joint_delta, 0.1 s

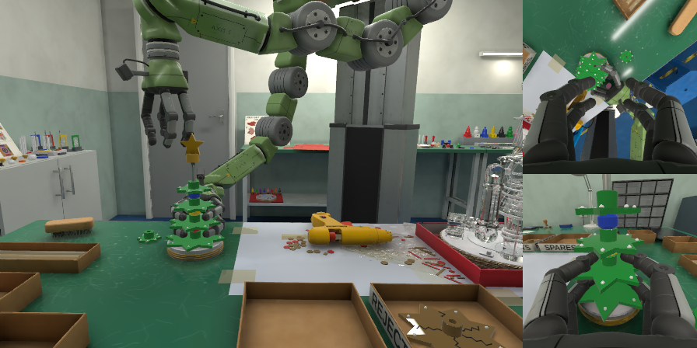R joints -1 6 5 55 122 -58 -12, 601 -4 52, 66 75 -6, 75 -66 0, 30, tips 18 -23 147, 18 23 146, -18 23 146, -18 -23 146. L joints -25 47 38 15 136 126 -109, 623 -57 223, -1 0 -100, 1 -100 0, 43, tips 19 30 147, 18 -29 147, -18 -30 147, -18 30 147. Torso joints 719. Base. Camera 936 532 270, -69 -70 -18, -72 70 1

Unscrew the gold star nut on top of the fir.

R500498499492503499491499t500500500i500500500m500498500r500501500 L533508476525502503427499t500500500i500500500m500499500r500500500 T499 B500500500
